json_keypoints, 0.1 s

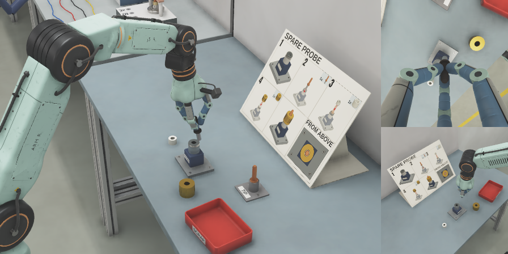R 446 294 178, 18 1 -98, -96 -22 -18, 6, tips 0 -11 146, 10 6 146, -10 5 146. Camera 201 -1008 1066, 14 81 -56, 98 -19 -2
{"arm": {"points": [424.9, 292.6, 295.6, 458.8, 296.7, 179.9, 433.8, 290.9, 175.3], "thumb": [0.0, -10.7, 146.3], "index": [10.0, 5.6, 146.3], "middle": [-9.5, 5.3, 145.8]}}

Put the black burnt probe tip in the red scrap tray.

{"arm": {"points": [409.5, 263.1, 291.9, 454.9, 263.3, 180.4, 436.0, 260.7, 174.4], "thumb": [0.0, 1.6, 139.9], "index": [-5.9, -4.6, 136.1], "middle": [4.8, -2.6, 136.7]}}
